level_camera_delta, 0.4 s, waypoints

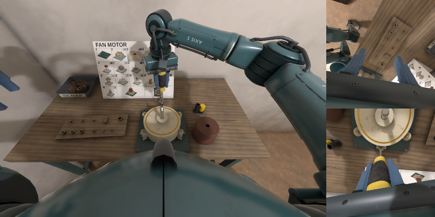R -6 303 383, 2 100 -1, -95 1 -31, 29. L -389 195 206, 0 100 1, -33 -1 94, 62. Base. Head 0 50. Camera 493, 0 76 64, 100 0 0

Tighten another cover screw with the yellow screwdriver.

R501506501502610500472 L500500501 B500500500
